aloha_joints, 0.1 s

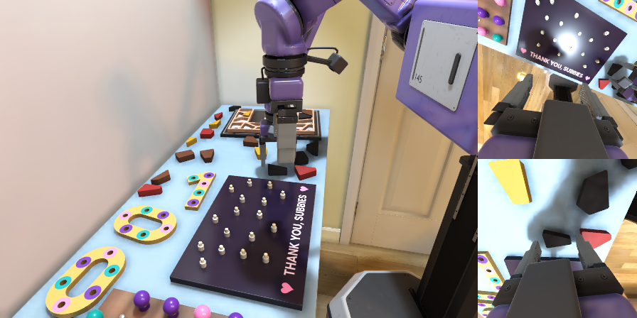R joints 133 -9 19 106 -9 -32 133, 453 -98 41, 0 0 -100, -100 1 0, 71. L joints 152 24 30 110 -19 -71 60, 461 167 233, 0 0 -100, 0 -100 0, 94. Torso joints 743. Base. Camera 505 656 473, 7 -87 -49, -100 -5 -6
[2.658, 0.416, 0.521, 1.924, -0.328, -1.243, 1.053, 1.00, 2.323, -0.151, 0.329, 1.852, -0.159, -0.563, 2.327, 0.75, 0.743, 0.000, 0.000, 0.000]

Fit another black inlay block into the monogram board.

[2.657, 0.416, 0.521, 1.923, -0.327, -1.244, 1.053, 1.00, 2.315, -0.155, 0.326, 1.852, -0.164, -0.548, 2.324, 0.75, 0.743, 0.000, 0.000, 0.000]
